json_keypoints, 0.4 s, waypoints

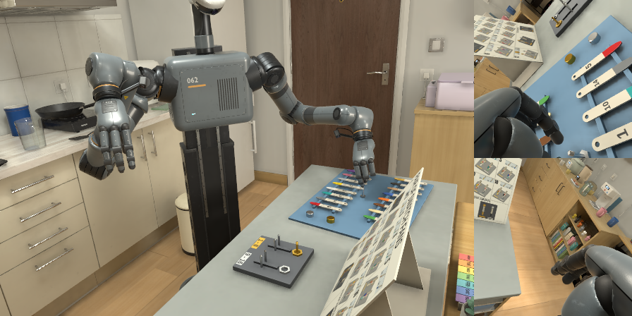R 480 -301 325, 0 1 -100, 100 0 0, 96, tips 17 -13 122, 29 106 123, 6 107 125, -18 107 121. L 359 439 69, 14 17 -97, -80 60 -1, 7, tips 17 -30 124, 25 -62 125, 6 -44 75, -13 -40 66. Base. Camera 1334 -260 596, -91 24 -34, 28 96 -7
{"right": {"points": [480.2, -301.3, 444.7, 421.9, -300.7, 324.8, 537.9, -300.7, 324.6], "thumb": [16.9, -12.7, 121.9], "index": [29.1, 106.0, 123.5], "middle": [5.6, 107.0, 124.6], "ring": [-18.0, 106.8, 121.1]}, "left": {"points": [342.4, 418.1, 186.4, 348.6, 446.9, 69.3, 369.9, 431.0, 69.6], "thumb": [17.0, -30.2, 123.8], "index": [24.9, -62.5, 124.6], "middle": [5.6, -44.0, 75.1], "ring": [-13.1, -40.4, 66.4]}, "base": [0.0, 0.0, 0.000]}

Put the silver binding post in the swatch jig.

{"right": {"points": [480.2, -302.0, 444.5, 421.9, -301.4, 324.6, 537.9, -301.5, 324.3], "thumb": [16.8, -12.7, 121.9]}, "left": {"points": [337.6, 426.2, 171.6, 355.5, 449.6, 54.5, 367.4, 425.9, 54.6], "thumb": [17.7, -30.5, 123.8], "index": [24.7, -62.0, 124.7], "middle": [5.6, -44.1, 75.2], "ring": [-13.2, -40.4, 66.5]}}
